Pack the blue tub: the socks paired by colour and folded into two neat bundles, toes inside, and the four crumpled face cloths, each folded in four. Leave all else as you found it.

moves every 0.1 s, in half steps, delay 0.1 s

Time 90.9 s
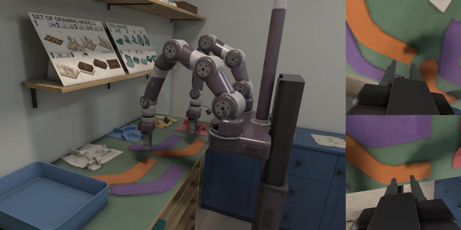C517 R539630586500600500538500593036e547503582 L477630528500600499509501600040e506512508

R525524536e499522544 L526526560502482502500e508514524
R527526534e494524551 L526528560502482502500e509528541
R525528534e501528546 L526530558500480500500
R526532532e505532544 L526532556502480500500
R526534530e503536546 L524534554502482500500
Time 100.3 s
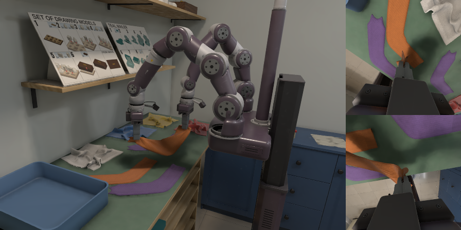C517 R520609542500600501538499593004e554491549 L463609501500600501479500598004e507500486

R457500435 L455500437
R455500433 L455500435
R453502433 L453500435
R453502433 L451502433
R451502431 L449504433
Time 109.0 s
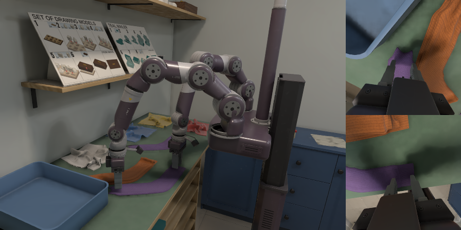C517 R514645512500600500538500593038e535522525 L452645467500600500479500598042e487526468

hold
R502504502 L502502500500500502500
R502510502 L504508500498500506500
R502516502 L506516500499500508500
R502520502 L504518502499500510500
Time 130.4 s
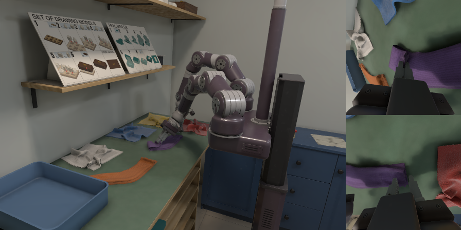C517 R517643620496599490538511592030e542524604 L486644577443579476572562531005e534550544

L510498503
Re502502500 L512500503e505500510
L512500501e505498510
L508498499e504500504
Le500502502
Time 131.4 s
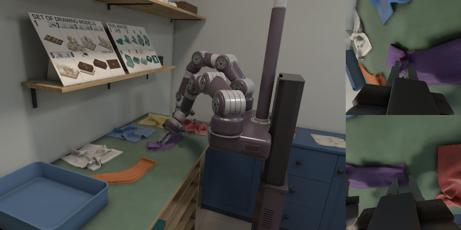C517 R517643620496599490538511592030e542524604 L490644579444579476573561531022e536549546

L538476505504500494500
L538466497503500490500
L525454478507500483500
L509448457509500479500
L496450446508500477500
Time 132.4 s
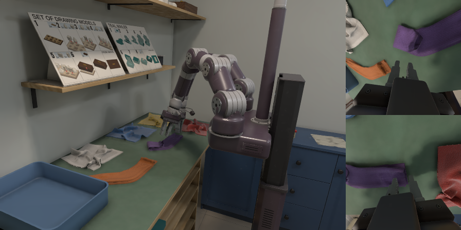C517 R517643620496599490538511592030e542524604 L493626562473596489588529537022e528516529

L475486438509498479500
L475488436508500477500
L473492436508500477500
L471492438509500479500
L476496446507500483500
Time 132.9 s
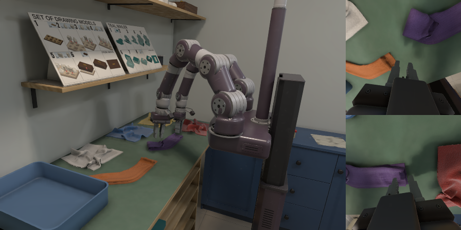C517 R517643620496599490538511592030e542524604 L485624545494600498592507539022e516509516

L483498459503500488500
L490498477502500494500
hold
hold
hold
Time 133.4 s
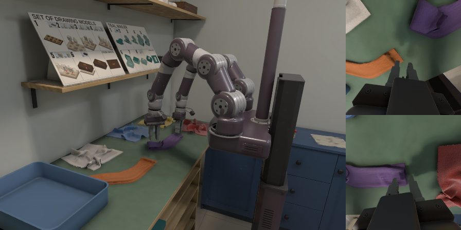C517 R517643620496599490538511592030e542524604 L482623540499600500592500539022e512509512

R500502496500500500520
R500508496
R500512494
R498516494
R497518492
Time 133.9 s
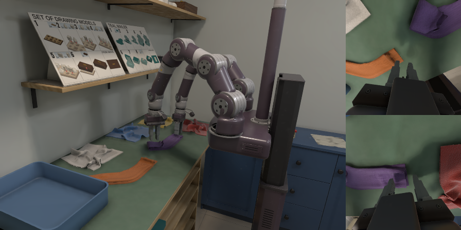C517 R516646619496599490538511592050e541527604 L482623540499600500592501539022e512509512

R497518492 L502498498
R498514494
R500510494
hold
hold
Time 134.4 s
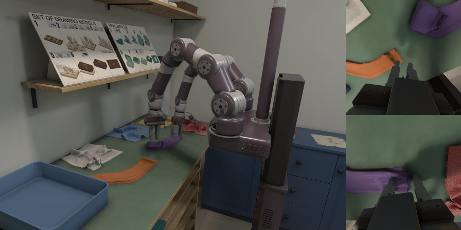C517 R516650618496599490538511592050e540530604 L483623540499600500592501539022e513509512

hold
R500500496500500502496
hold
R500500494500500500500
R497500492500500500496
R497500492
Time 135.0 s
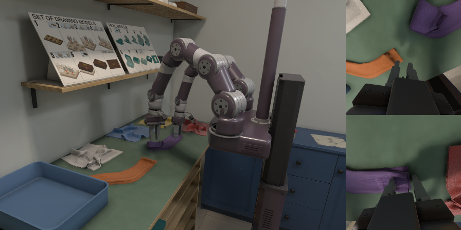C517 R515650617496599490538511592042e540530604 L482623540499600500592501539022e512509512

R499498492500500500496
R499498492
R498498494500498500496
R500500494
R500498494500500502496
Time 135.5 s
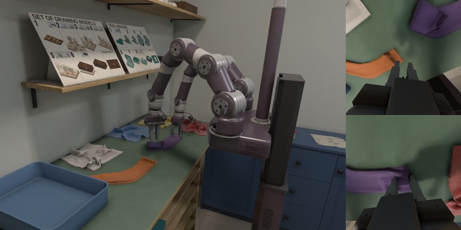C517 R515650616496599490537511592034e539530603 L482623540499600500592501539022e513509512

R499498492
R499500492500500500496
R500500494
R500498494500500500496
R499498492
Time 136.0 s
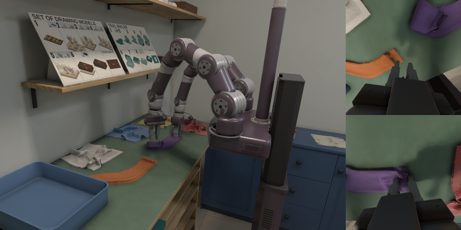C517 R514650615496599490537511592023e539529602 L482623540499600500592501539022e512509512

R500500494500500500496
R500500494
R499500492500500500496
R499500492
R500500494500500500496
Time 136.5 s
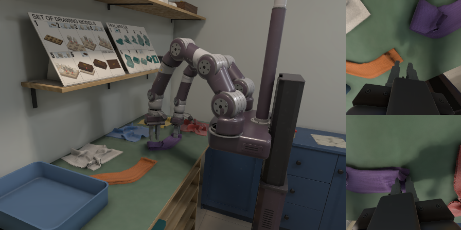C517 R514650614496599490537511592015e538529602 L483623540499600500592501539022e512509512

hold
R500500496502500500497
hold
R502500498500500500497
hold
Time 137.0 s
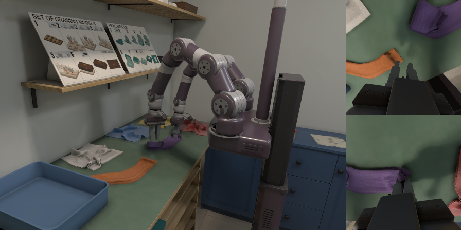C517 R514650613496599490537511592007e538529601 L482623540499600500592501539022e512509512

hold
R500492496502502500497 L500498496500494500540
R500480494506502498500 L499498492500486500540
R497468490508504497500 L497498486500478500540
R495460484510506495500 L495498480500472500540
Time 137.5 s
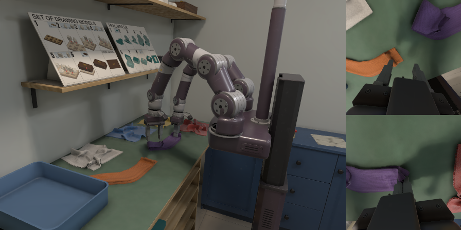C517 R513646612497600494539507592006e538525599 L482623539499600500588501548063e512509512

R493458480512506495500 L492498476500468500500
R493458480512508495504 L492500474500468500500
R490458477510512495500 L492500472500470500500
R488460475510514497500 L490498469500470500500
R486464473510516497500 L488498467500468500500
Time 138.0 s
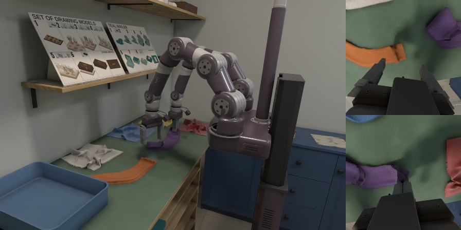C517 R511635607501600504548496588006e537515589 L479623532500600500570500572094e510508508

R484466469510516497500 L487498465500468500500
R484472467510516495500 L487498465500470500500
R482478467510518495500 L487500465500470500500
R477482466510518495500 L487502465500468500500
R475486464510518495500 L490502467500468502500
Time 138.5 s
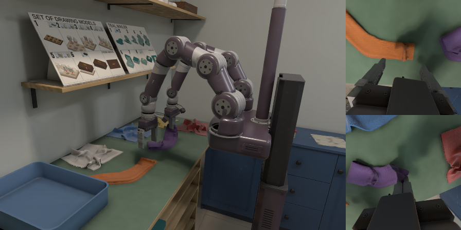C517 R505628598507599514560485578006e535512578 L475624522500600500545500589094e507508502

R475490464510518497500 L490502469500470502500
R475492464508518497500 L492504471500470500500
R473498464508518495500 L492504474500468500500
R473504466508518493500 L492504478498468500500
R472512468508518495500 L493502482498470500500
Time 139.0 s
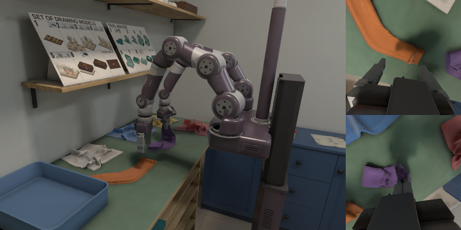C517 R498627589514597521572475565006e530516569 L472625515500600500516500599094e505508498

R470518468508518495500 L495502484500470500500
R472520470508518495500 L497502486500470500500
R472522472508516495500 L499502490500468500500
R474524478506514496500 L502500494500468500500
R477526482504510498500 L502498498500470500500
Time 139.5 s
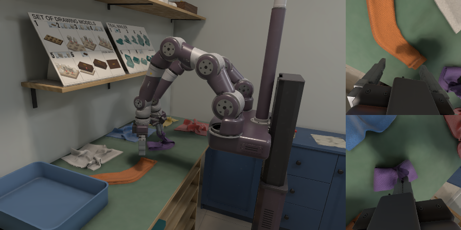C517 R489633581523594525579467551005e522528563 L471626512500600500486500599094e503509496

R479528483502508500500 L502498502500470502500
R483530485502506498500 L502498502500470502500
R487526491502504498500 L502498500500476500500
R492520495502504500500 L502498500500482500500
R496510496
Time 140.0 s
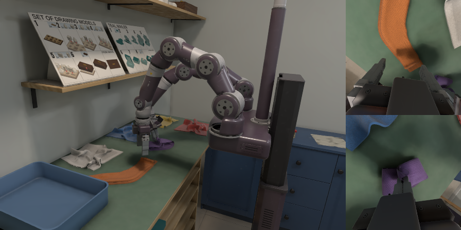C517 R484641578527593525581464545005e517538561 L471626512500600500462500592094e504508496

hold
hold
hold
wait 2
R502498502
R504498504 L504498502
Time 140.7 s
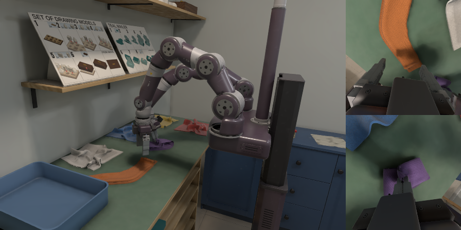C517 R484641578527593525582464545005e517539561 L471626512500600500461500592094e504508496

hold
hold
hold
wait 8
R504498496500498502500
R503496492500494502500
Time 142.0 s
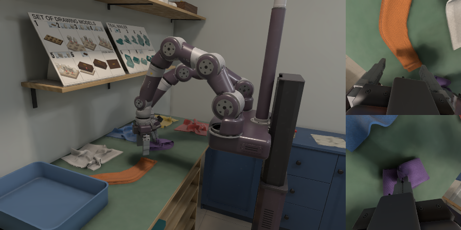C517 R484641578526593526582465546005e518538561 L471626512500600500461500592094e504508497

R505494486500490502500 L502498500
R507496481500488502500
R507500481500488504500
R503502484502490504500
R503506486502492502500
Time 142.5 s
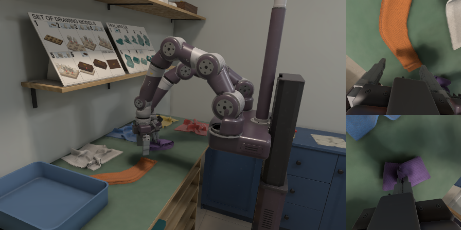C517 R485641573521593529577466554005e519535557 L471626512500600500461500592094e504508497

R501506490502494502500
hold
R502500500500498500500
hold
R502498500
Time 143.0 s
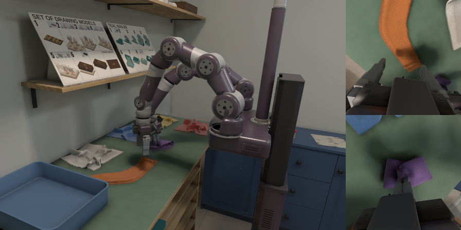C517 R485642572519593530576466556005e519536556 L471626512500600500461500592094e504508497

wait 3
R502498500498500502520
R500498498
R496498494498500502500
R489498493496500504500
R485498489492498507500
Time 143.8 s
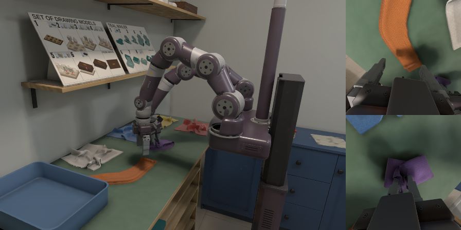C517 R484642571518594529576468556025e519536556 L471626512500600500461500592094e504508497

R481498487487498509500
R477498484485498511500
R473498482485498513500
R473496482485498511500
R475492484485496509500
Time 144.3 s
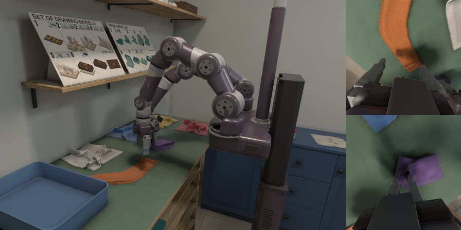C517 R477642567509598517577482561025e519535557 L471626512500600500461500592094e504508497

R477480486486496507500
R481468487488494507500
R496462498490490505500
R511458509490488503500
R526454524492488503500
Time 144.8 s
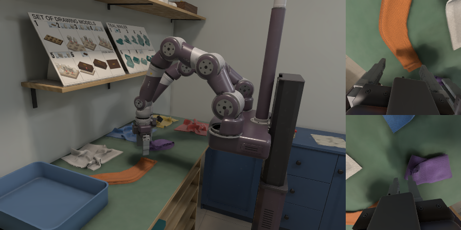C517 R473635565502600507574494567025e521528560 L471626512500600500461500592094e504508497

R539454535494486502500
R545460543494486500500
R549466547494486500500
R549476547496486500500
R549484547498486498500
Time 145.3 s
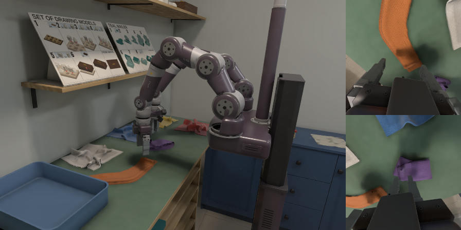C517 R483625575499600500564501577025e530514569 L471626512500600500461500592094e504508497

R551490546500486498500
R554490550502484498500
R558492554502484498500
R560492556502486500500
R562492558502486500500
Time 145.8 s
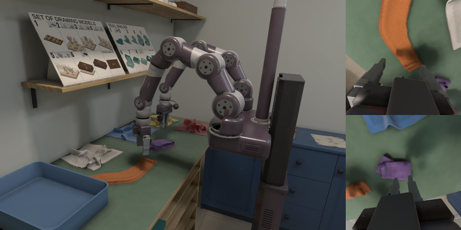C517 R497622589499600500553501585025e538508577 L471626512500600500461500592094e504508497

R565494562502484498500
R569496563500484498500
R569496563500486498500
R558498554502488498500
R543498539502492500500
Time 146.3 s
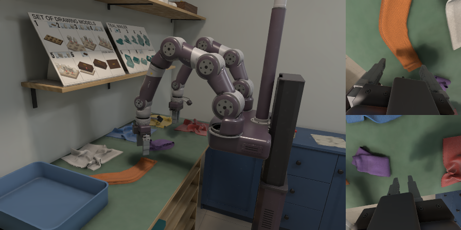C517 R514621605499600499540501592025e547505587 L471626512500600500461500592094e504508497

R523498518
R508498503
R502498500502500498500
hold
hold
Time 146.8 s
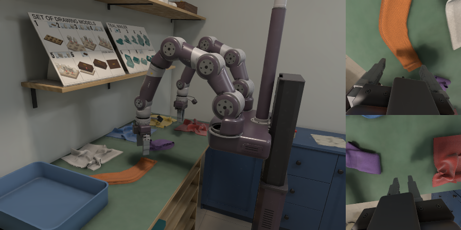C517 R519621609500600500538500593025e549504588 L471626512500600500461500592094e504508497

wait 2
R502500498
hold
R502498498
hold
R502498498
hold
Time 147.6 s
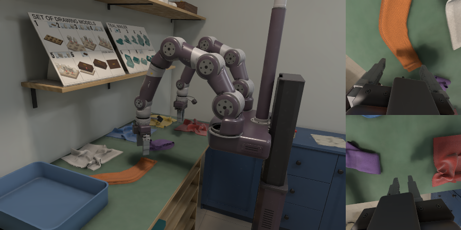C517 R519621609500600500538500593025e549504588 L471626512500600500461500592094e504508497

L502498506500504500494
L505500516500510500500
L508500528502518500494
L509500539504528500500
L509500547504534500494
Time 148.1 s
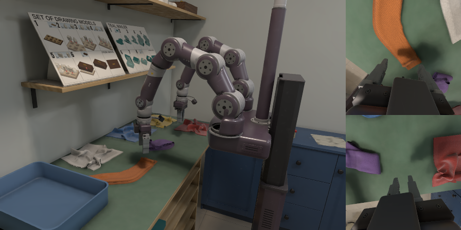C517 R519621609500600500538500593025e549504588 L472626518500600501474499597083e504509500

L510502549504534500500
L509504547504534500494
L509504547506534500500
L509504545506534500494
L509504545504534500500
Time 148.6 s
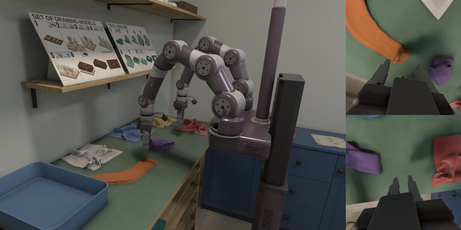C517 R519621609500600500538500593025e549504588 L475628532501600505507495600065e506512507

L509506545504534500497
L509506543506534500500
L507506542506534500500
L507506542504534500500
L507506542506534498500
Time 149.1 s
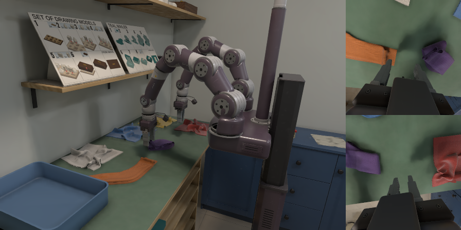C517 R519621609500600500538500593025e549504588 L476630545504600507539492592062e507517513

L507508542506532496500
L505510540506532496500
L505510540506534496500
L507512538506534496500
L507512538508532495500
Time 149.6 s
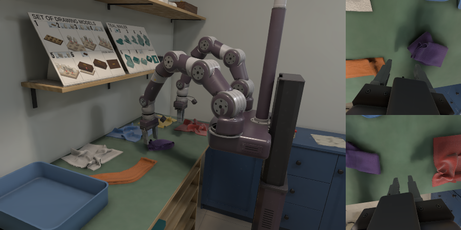C517 R519621609500600500538500593025e549504588 L478633556511599509566486574062e506524519

L505514538508532495500
L505516538506534494500
L505516536506534494500
L504516534506532496500
L504514530506528498500
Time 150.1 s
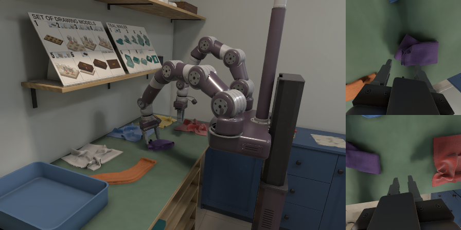C517 R519621609500600500538500593025e549504588 L479637567519598509585478548062e504535524

L504512522506522498500
L501506514504514498500
hold
hold
hold
